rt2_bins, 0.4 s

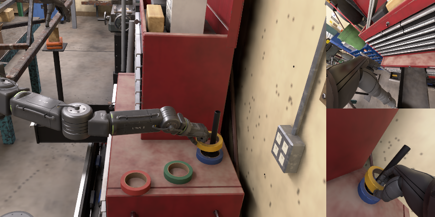R 530 -733 238, 31 -3 -95, 81 -52 28, 12, tips 13 27 104, 19 51 105, 6 52 104, -8 36 47, -18 35 43. L 405 -73 567, 0 0 -100, -100 0 0, 81, tips 13 10 103, 18 -89 104, 3 -90 105, -11 -90 102, -24 -88 86. Camera -353 -1263 955, 68 54 -50, 65 -76 5

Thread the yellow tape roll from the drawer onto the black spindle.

0 128 128 107 128 128 128 255 127 121 130 128 132 129 128 131 129 128 128 128 128 128 128 128 128 128 128 128 128 0 128 128 128 128 128 128 128 128 128 128 128 128 128 128 128
